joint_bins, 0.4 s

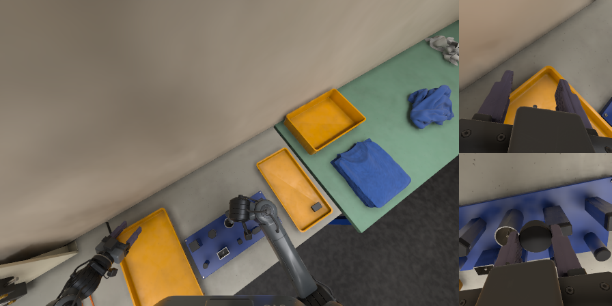R joints -13 1 -27 105 -59 -96 54, 255 -34 153, 0 0 -100, 52 -85 0, 42. L joints -66 64 -14 108 30 9 44, 194 405 170, 75 -25 -62, -31 -95 0, 59. Torso joints 664. Base. Head 0 69. Camera 216 0 971, 36 0 -93, 0 -100 0

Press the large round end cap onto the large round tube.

133 138 93 124 138 131 155 86 128 128 128 128 128 128 128 159 128 128 128 128 128 128
